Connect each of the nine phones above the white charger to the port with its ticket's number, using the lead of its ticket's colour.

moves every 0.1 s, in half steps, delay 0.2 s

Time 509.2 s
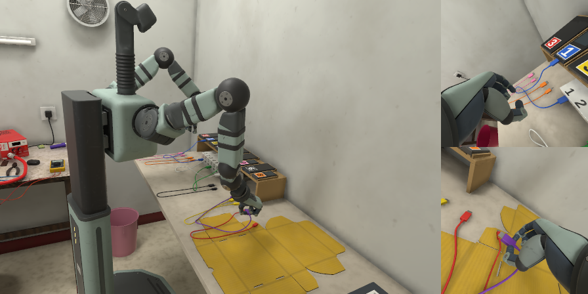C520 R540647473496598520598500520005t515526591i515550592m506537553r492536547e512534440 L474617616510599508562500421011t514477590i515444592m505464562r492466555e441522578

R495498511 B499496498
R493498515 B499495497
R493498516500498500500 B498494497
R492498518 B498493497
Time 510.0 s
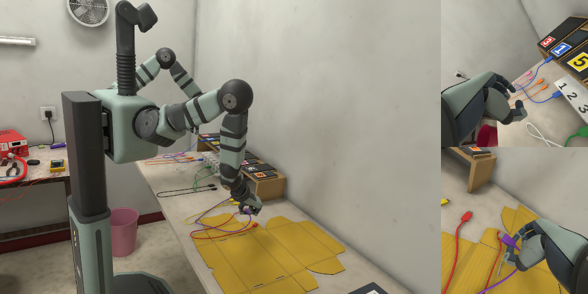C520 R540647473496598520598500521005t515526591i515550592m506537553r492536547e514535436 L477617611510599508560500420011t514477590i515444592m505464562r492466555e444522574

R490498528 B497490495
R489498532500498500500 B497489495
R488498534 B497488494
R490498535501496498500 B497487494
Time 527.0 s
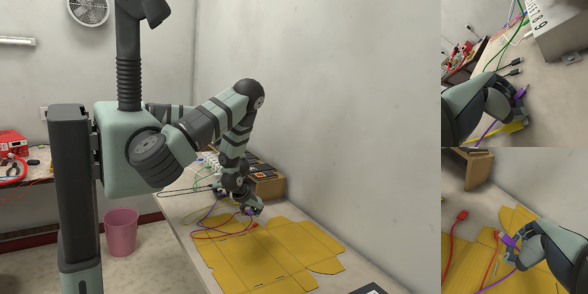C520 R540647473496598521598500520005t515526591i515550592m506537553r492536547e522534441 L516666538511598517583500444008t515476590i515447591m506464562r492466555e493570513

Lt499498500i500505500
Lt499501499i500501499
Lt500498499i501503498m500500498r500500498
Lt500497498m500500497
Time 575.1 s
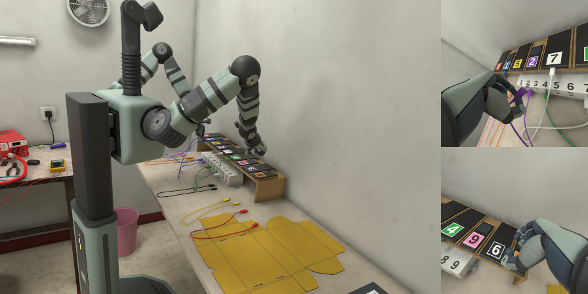C520 R548615545482587547593500536014t514521591i514558592m505536563r492534555e521520468 L487619596513599500484502401003t516473590i516452592m506462553r492464547e440517574

L483508530501464503500
L487514527499464502500
L492522521501462503500
L503532513501466503500
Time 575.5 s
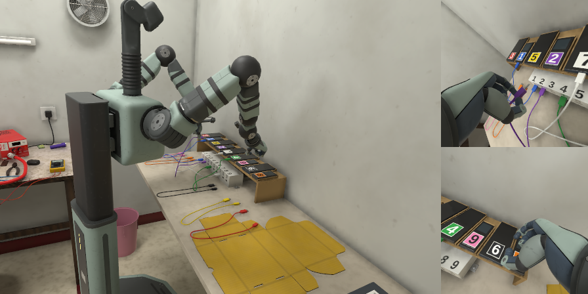C520 R549615545482587547593500536014t514521591i514558592m505536563r492534555e521520468 L484620602511599504509503400003t516473590i516452592m506462553r492464547e444520574

L520548514499478502500
L535558519500490500500
L542552523
L539540521t501495498i501505497
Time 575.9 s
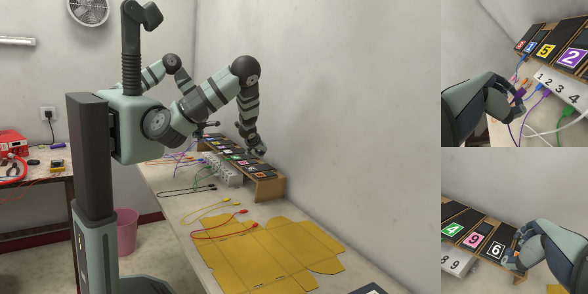C520 R549615545482587547593500536014t514521591i514558592m505536563r492534555e521520468 L485628607507600506536503407003t516473590i516452592m506462553r492464547e451529575

L528526516t501494498i501506497
L518514509t500496498i500504498
L509506504
hold
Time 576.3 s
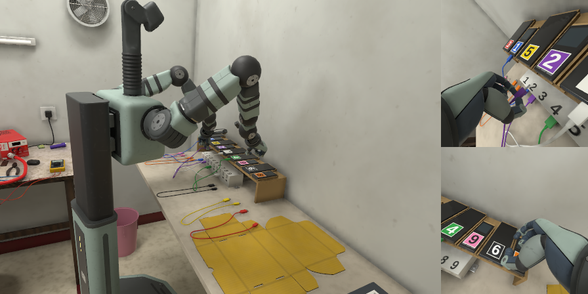C520 R549615545482587547593500536014t514521591i514558592m505536563r492534555e521520468 L494637612507600506537503407003t516473590i516452591m506462553r492464547e458540574

hold
hold
hold
hold
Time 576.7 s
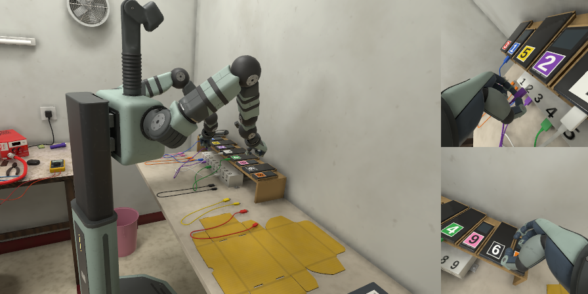C520 R549615545482587547593500536014t514521591i514558592m505536563r492534555e521520468 L496638612507600506537503407003t516473590i515452592m506462553r492464547e459542574

R494498504 L494498504
hold
hold
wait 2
L502498501502500496500
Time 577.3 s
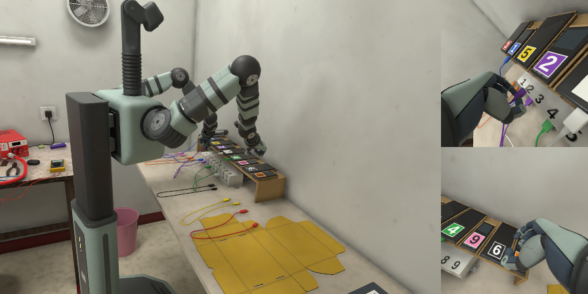C520 R548615545482587547593500536014t514521591i514558592m505536563r492534555e521520468 L495638613507600506537503407003t516473590i515452592m506462553r492464547e459542574

L505500503504500493500
L507502504504502491500
L508502502504502491500
L508500502504502491500
L508500502504502493500
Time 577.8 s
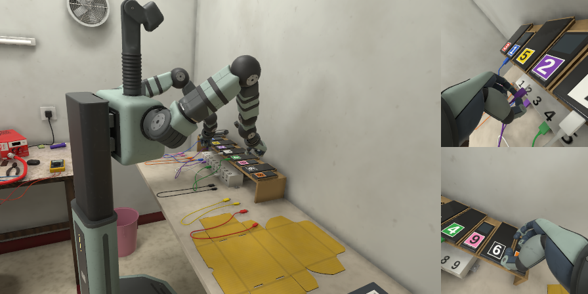C520 R548615545482587547593500536014t514521591i514558592m505536563r492534555e521520468 L497638613512599508536504407003t516473590i515452592m506462553r492464547e459542574

L504500502503500495500
hold
L498500499500500500500
hold
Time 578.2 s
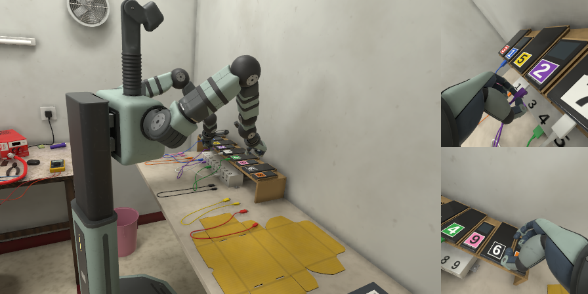C520 R548615545482587547593500536014t514521591i514558592m505536563r492534555e521520468 L499638614517598511536504407003t516473590i515452592m506462553r492464547e459542574

L496498500
hold
hold
hold
hold
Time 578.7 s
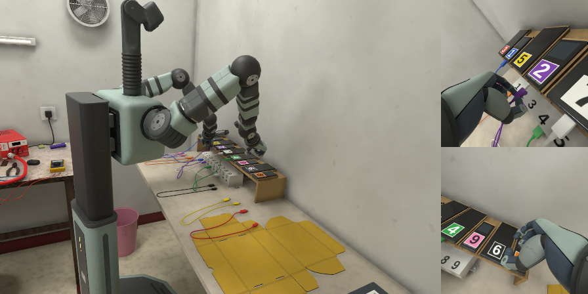C520 R548615545482587547593500536014t514521591i514558592m505536563r492534555e521520468 L499639614517598511536504407003t516473590i515452592m506462553r492464547e459542574

L497500501501500503500
L499500502
L502498501
L501498503
L501498503
L499500502
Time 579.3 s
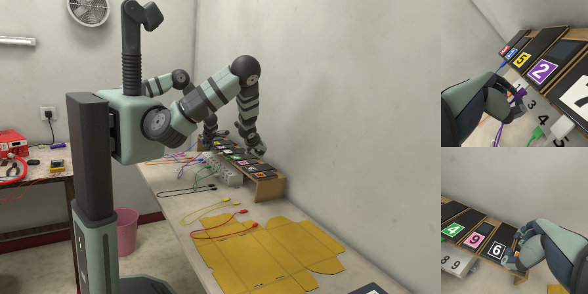C520 R548615545482587547593500536014t514521591i514558592m505536563r492534555e521520468 L500639614515598511536505407003t516473590i515452592m506462553r492464547e459543574

hold
hold
L498496499
hold
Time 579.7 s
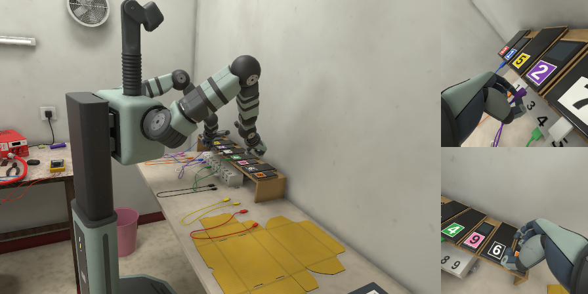C520 R548615545482587547593500536014t514521591i514558592m505536563r492534555e521520468 L500639614515598511536505407003t516473590i515452592m506462553r492464547e460544574

L498496499
hold
L499500502
L501500503
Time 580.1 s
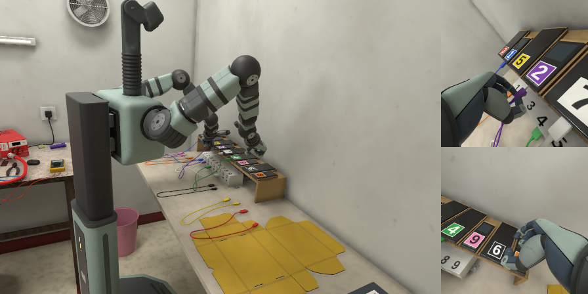C520 R548615545482587547593500536014t514521591i514558592m505536563r492534555e521520468 L500638614515598511536505407003t516473590i515452592m506462553r492464547e460543574

L501500503
L501500503t499496499
R497498501 L503500504
L504498502t500495498i501506497
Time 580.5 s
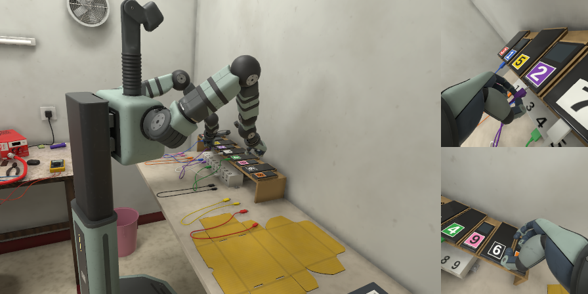C520 R548614545482587547593500536014t514521591i514558592m505536563r492534555e521520468 L501639615515598511536505407003t516473590i515452592m506462553r492464547e460544574

L504498502t501494497i501507496
L505500503t502493497i502508496e501512507
L505500503t502492497i502509495e501514512
Lt502491496i502510494
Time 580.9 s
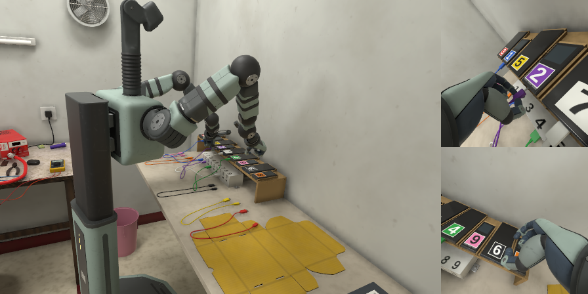C520 R548614545482587547593500536014t514521591i514558592m505536563r492534555e521520468 L501638615515598512536505407003t514473590i515452592m506462553r492464547e460544573

L497500501t502490496
L498500499
hold
hold
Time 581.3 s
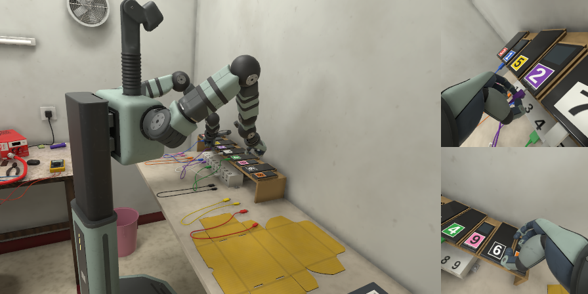C520 R548614546482587547593500536014t514521591i514558592m505536563r492534555e521520469 L502639615515598511536505407003t514473590i516453591m506462553r492464547e460545575

hold
hold
hold
L500498500500498500500
L502498501500496500500t503485492i503514491
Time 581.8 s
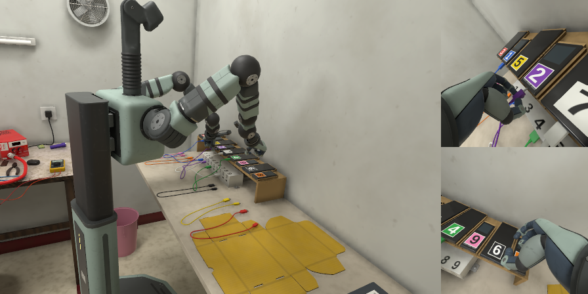C520 R548614545482587547593500536014t514521591i514558592m505536563r492534555e521520468 L502639615515598511536505407003t514473590i516453591m506462553r492464547e460545575

L503498499501494498500t504482490i504516488
L504498500t504480489i504517488
L505498503500496500500e505518504
L505498507500494500500i504517488e503520508
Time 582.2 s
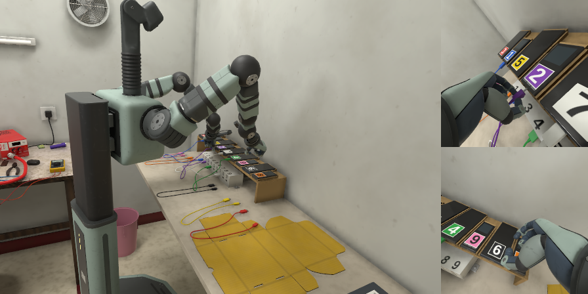C520 R548614545482587547593500536014t514521591i514558592m505536563r492534555e521520468 L502639615515598512539505408002t515473590i515453591m506462553r492464547e460546575

L504498506500494500500
L504496506
L505498504501498498500
hold
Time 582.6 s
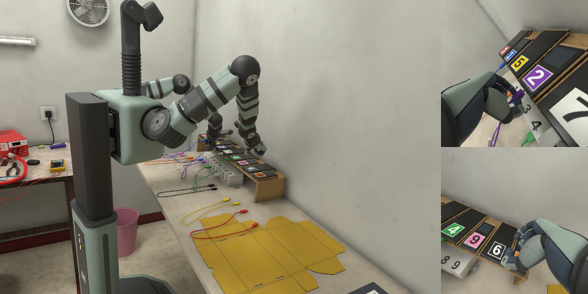C520 R548614545482587547593500536014t514521591i514558592m505536563r492534555e521520468 L503639615514598512542505409001t514471590i515453592m506462553r492464547e461549575

hold
L501498503
hold
L500498500
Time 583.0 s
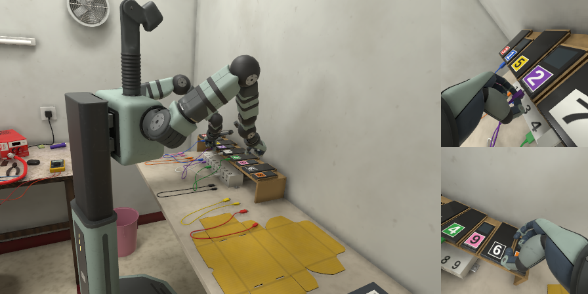C520 R548614545482587547593499536014t514521591i514558592m505536563r492534555e521520469 L503639616515598513542505410001t514471590i515453592m506462553r492464547e461549575

L498498499t504487493i503514490
Lt501495498i501505497
Lt499500500i499500500
Lt500501500i500499500
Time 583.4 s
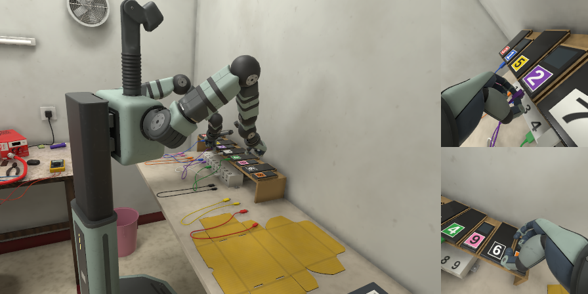C520 R548614545482587547593500536014t514521591i514558592m505536563r492534555e521520468 L503639615515598513542505410001t514471590i515453592m506462553r492464547e461549575

Lt500501500
Li500500499
Lt501503499i500498499
Lt500505500i499496499
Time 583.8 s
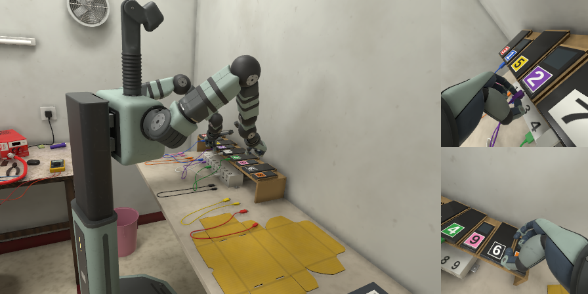C520 R548614545482587547593500536014t514521591i514558592m505536563r492534555e521520468 L503639616515598513542505410004t513473590i515451593m506462553r492464547e461549575

Li499496500
Lt500501501i499496500m500501503r500501502
Lt501499500i500498500m500501506r500502505
Lt501498500m500501506r500502506
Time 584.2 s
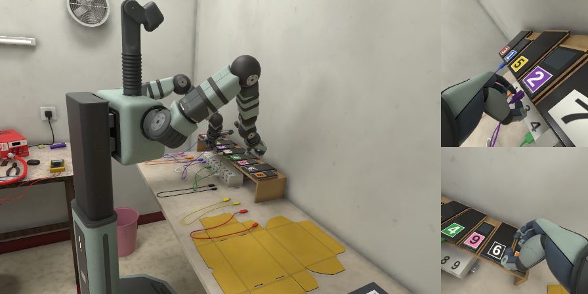C520 R548614545482587547593500536014t514521591i514558592m505536563r492534555e521520468 L503639616515598513542505410010t513477590i515447592m506462553r492464547e461549575

Lm500500505r500502505
L492500498503498490500m500500504r500501504
L487502496506498478500
L483504494506498474500
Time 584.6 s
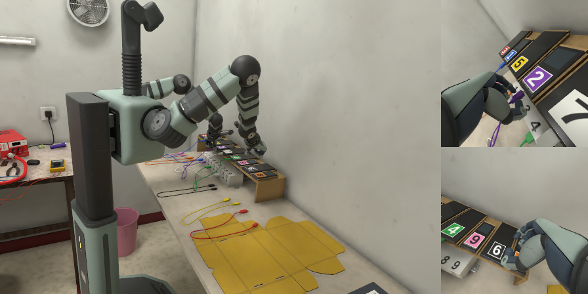C520 R548614545482587547593500536014t514521591i514558592m505536563r492534555e521520468 L503639615516598513543505410009t514476590i515445592m506464560r492466553e461549575

L486504493506498474500
L486502493508498475500r500500501
L487502494508498475500
L491502496503498484500
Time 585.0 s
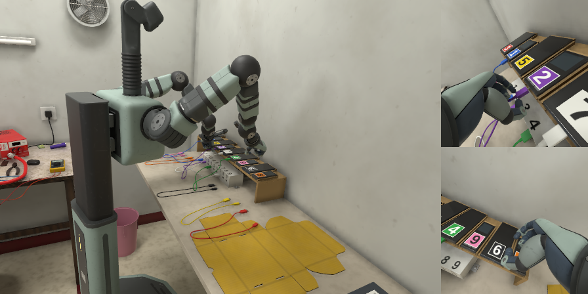C520 R548614546482587547593500536014t514521591i514558592m505536563r492534555e521520468 L501639614534592519545502411008t514476590i515445592m506464562r492467555e458546579

hold
Lm499500501
hold
Lt500499500i500502500
L496498500t500496500i500505500
L495500502
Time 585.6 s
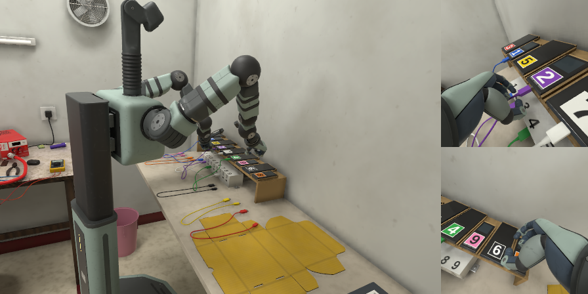C520 R548614545482587547593500536014t514521591i514558592m505536563r492534555e521520468 L500640614542588521546500411008t514475590i515445592m505464562r492467556e457545581

L494500504i500505500
Li500504499
Lt500499500
Lt500498501i500502500
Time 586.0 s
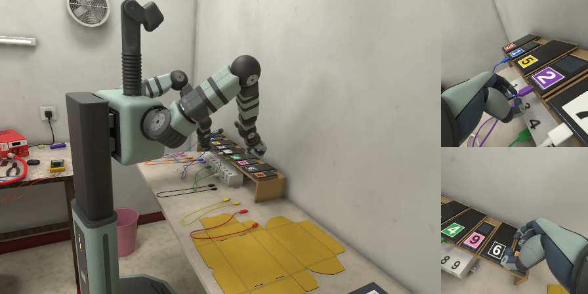C520 R548614545482587547593500536014t514521591i514558592m505536563r492534555e521520468 L500640614542588521546500411002t514472590i515450592m505464562r492467556e457545581

L498498499t500502500i500501500
L501496498t501496498i501506498m500500499r500499499
L505496498500496500500t500499500i500501500m500499500r500499500
L507496499500492500500t500497499i500502499
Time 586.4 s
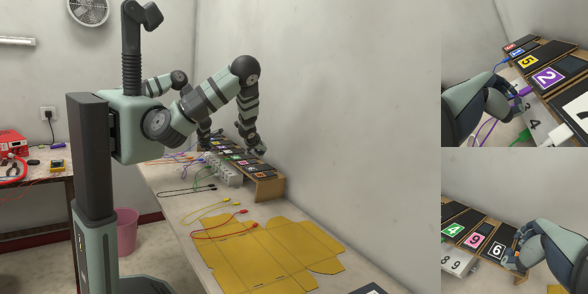C520 R548614545482587547593500536014t514521591i514558592m505536563r492534555e521520468 L500640614542588521546500411001t514471591i515452592m505464562r492467556e457545581

L508498502501490498500t500499501i500498501
L509498504501488498500m500500501
L511498505500488500500r500501500
L514498507500490500500
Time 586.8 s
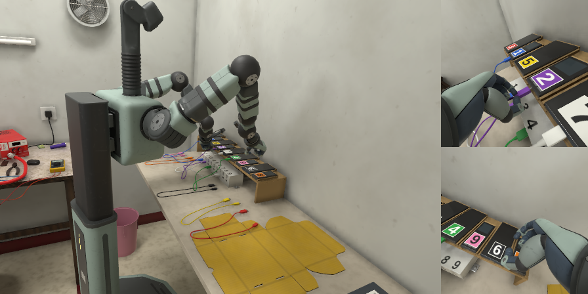C520 R548614545482587547593499536014t514521591i514558592m505536563r492534555e521520468 L501640614540588524551500414000t514468590i515453592m505463562r492466555e458546579

L517498511501490498500t502500501
L519498512502490496500
L521498512502490496500t504501502
L524498514501492498500t504502502i500501500
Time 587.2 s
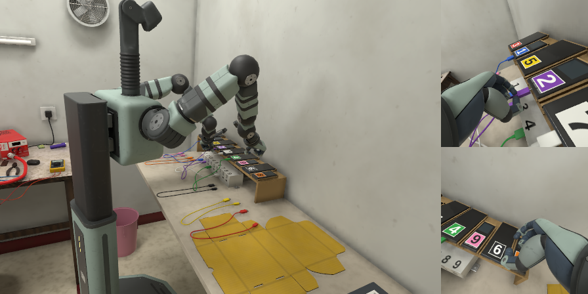C520 R547614545482587547593499536014t514521591i514558592m505536563r492534555e521520469 L501640614537589527559500419000t512467590i515452592m505463563r492467555e460549578

L522498513501496498500t505502502i500502500
Lt509503503
L506498505501508498500t509502502
L500498504501518498500t508499500i501505497m500500499r500500499
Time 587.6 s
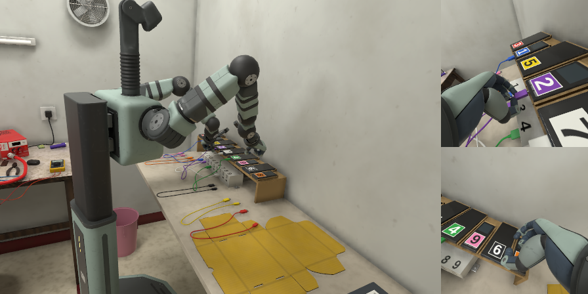C520 R548614545482587547593499536014t514521591i514558592m505536563r492534555e521520469 L502639615536589529563500422000t508467589i515450592m505463563r492467555e461551576

L495500502501522498500t507495498i501508495m500500497r500500497
L490498497501520498500t507493497i502509495
L492498498500512500500t506492497i502509495m500500497
Lt504491497i502509495m500500497r500500498
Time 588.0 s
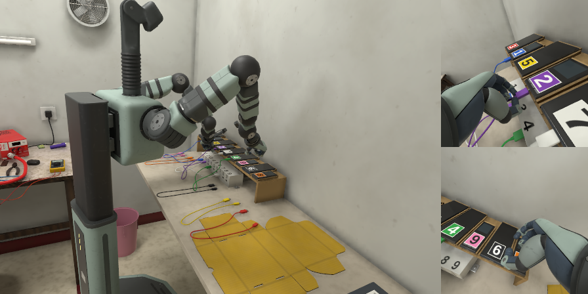C520 R548615546482587547593500536014t514521591i514558592m505536563r492534555e521520469 L502640614540588525552500415000t511468589i515452592m505463561r492467554e459548578

L498496499t503493497r500500498
Lm500500497r500500498
L498498499t502495498i501508495r500500498
Lt502496499i501506496m500500497r500500498
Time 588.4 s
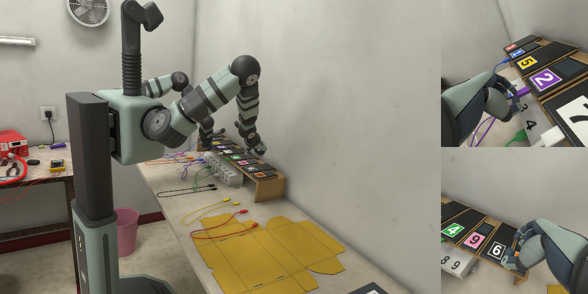C520 R548614545482587547593500536014t514521591i514558592m505536563r492534555e521520468 L501639614541588523550500413000t513466589i516451593m505463558r492466551e458546579

Lt501498500i500505497r500500498
L496498500t501499500i500504498m500500498r500499498
L493498496m500499499r500499499
L494498495500502500500t501500501i501502499m500499500r500498500
L495498496500504500500m500500502r500499501
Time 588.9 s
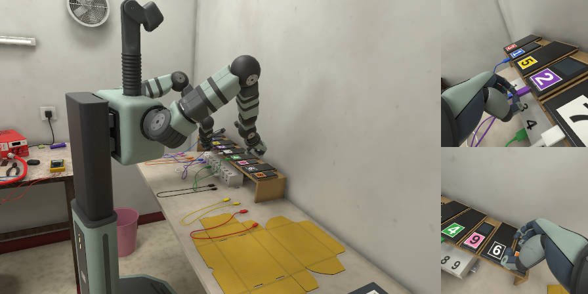C520 R548614545482587547593500536014t514521591i514558592m505536563r492534555e521520468 L501639614541588523549500413000t514466589i515453592m505463554r492466549e458546579

L498498499r500500502
L502498501500498500500m500500502
L505498503500494500500i500502499m500500502r500501502
L507498504501492498500t500500501m500500502r500500502
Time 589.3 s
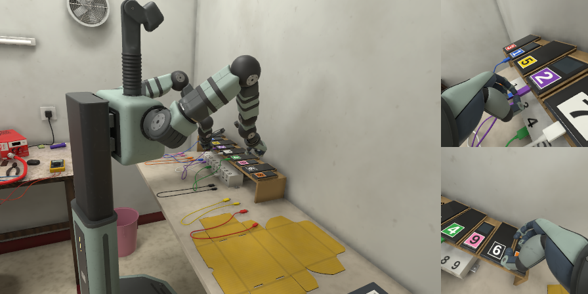C520 R548614545482587547593500536014t514521591i514558592m505536563r492534555e521520468 L501639613541588523548500412000t515467590i516452592m505463555r492465549e458545579

L507498504501494498500m500500503
L509498504501496498500i500502499r500500502
Lm500500502
Lt502501501i500502499
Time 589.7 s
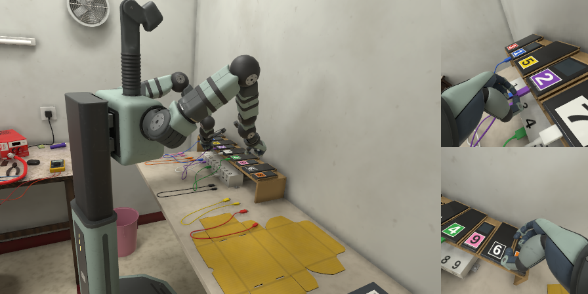C520 R548614545482587547593499536014t514521591i514558592m505536563r492534555e521520468 L501639613540588525552500415000t513467589i515452592m505463558r492465551e459547578

Lr500500501
L507498504500500500500m500500501
hold
Lt502500501
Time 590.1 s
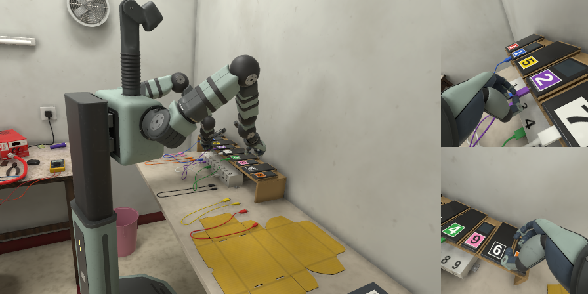C520 R548614545482587547593499536014t514521591i514558592m505536563r492534555e521520469 L502639613540588525553500415000t512467589i515452592m505463559r492466553e459547578

Lr500500499
L509496504501498498500m500500499
L513496506501494498500i501503498
L514498507501494498500
L516498508501494498500m500500499
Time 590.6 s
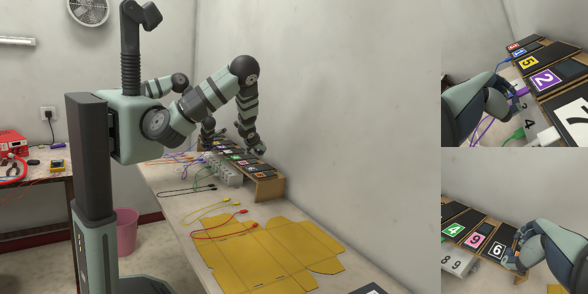C520 R548614545482587547593499536014t514521591i514558592m505536563r492534555e521520469 L502639613539588526554500416000t512466589i515451592m505463560r492466553e459548578

L519498507501494498500t504499500i501505498r500500499
L521496508501494498500t504497499i501506497m500500497r500500498
Li501507497
L514496507501498498500t504497499r500500498
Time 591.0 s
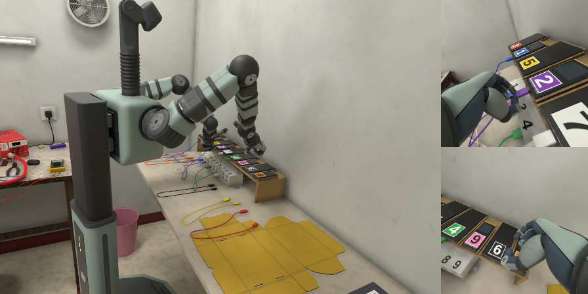C520 R548614545482587547593499536014t514521591i514558592m505536563r492534555e521520469 L503639614538588528559500419000t511466589i515451592m505463558r492466552e460549577

L514496507i501507497m500500498r500500498
Lm500500498r500500498
Lm500500498r500499498
Lm500499498
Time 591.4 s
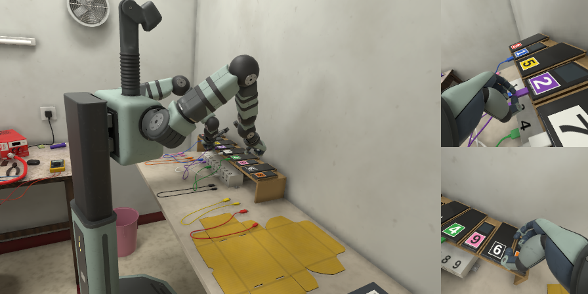C520 R547614545482587547593499536014t514521591i514558592m505536563r492534555e521520469 L503639614537588529561500420000t511465588i515451592m505463555r492466549e461550576

hold
L509498504r499499499
L504498502
L499498497
L494496495
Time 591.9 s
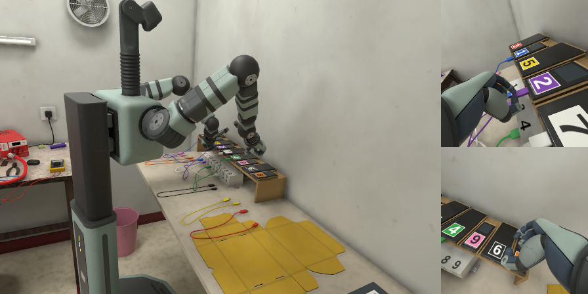C520 R548614545482587547593499536014t514521591i514558592m505536563r492534555e521520469 L503639614537588529560500420000t511465588i515452592m505462553r492464548e461550576

Lt503500500i501503498m500500502r500501502
Lt502505501i500498499m500501506r501501504
Lt501509502i499494500m500500507r501503506
Lt501510502i499494500m500500505r501502506
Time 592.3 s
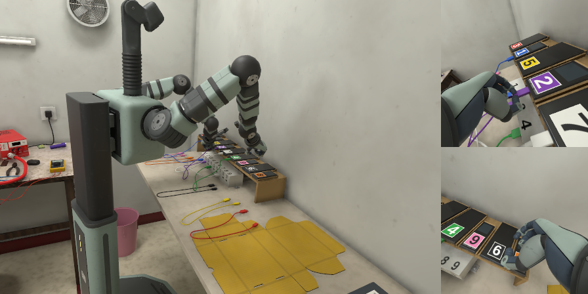C520 R548615546482587547593500536014t514521591i514558592m505536563r492534555e521520468 L503639614538588529560500420000t513466589i515452592m505462554r491464548e461549576

Lt501508502i499495500m500500502
Lt501503500i500498500m500500502r500500503
hold
L494498499i500501500
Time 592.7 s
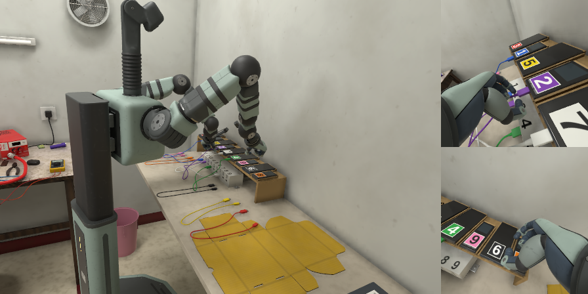C520 R548614545482587547593500536014t514521591i514558592m505536563r492534555e521520468 L503639613538588529560500420009t514476591i515445591m505463560r492467555e460549576

L487486496m500500501
L479472492
L470456488496502503500
L461446483494502508500e473442500
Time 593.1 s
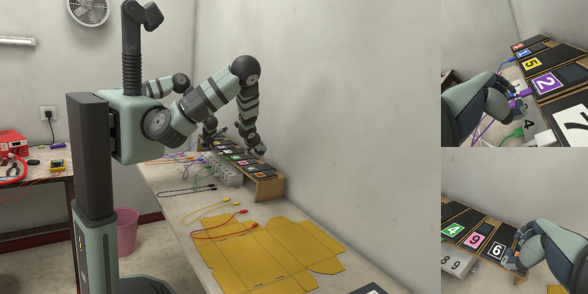C520 R548615545482587547593500536014t514521591i514558592m505536563r492534555e521520468 L501637613538588529560500420009t515476590i515446591m505463562r492467556e460548577

L456444481488506516500e470434492
L454446480484510523500
L452452481482510527500
L451460478482510527500t500502500i500498500
